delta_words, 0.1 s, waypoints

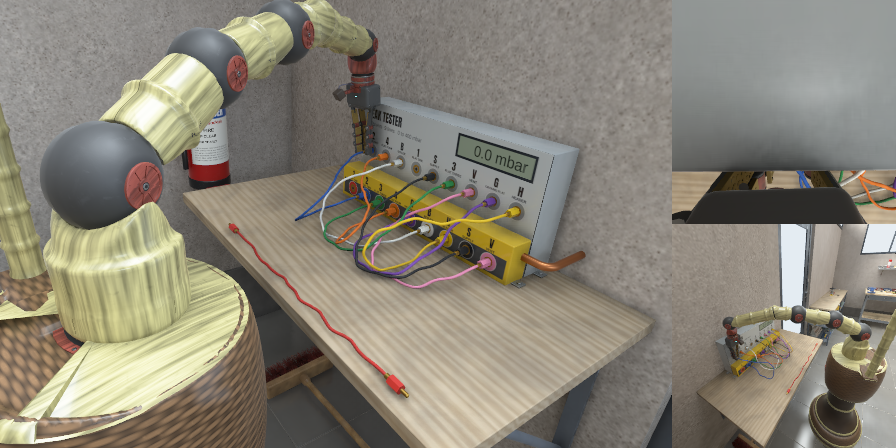R 99 372 1290, 10 99 6, 59 -1 -80, 16. Base. Camera 527, 2 43 90, 100 -4 0

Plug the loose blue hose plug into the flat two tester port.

R right 18 up 8 away 12 tipaway 2 tipright 2 close 16 B500500500
